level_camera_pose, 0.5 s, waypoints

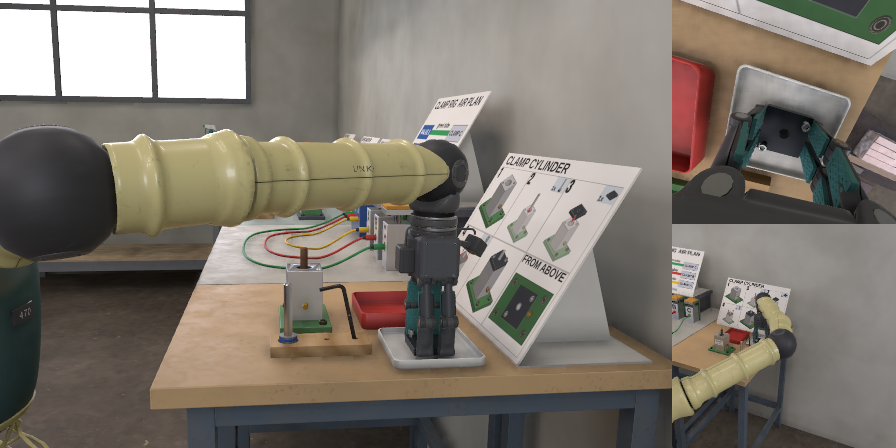R 134 290 810, 0 100 0, 12 0 -99, 55. Camera 315, 0 16 99, 100 -1 0
R534573452500600500512500401055

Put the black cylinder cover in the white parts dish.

R534573453500600500512500401070
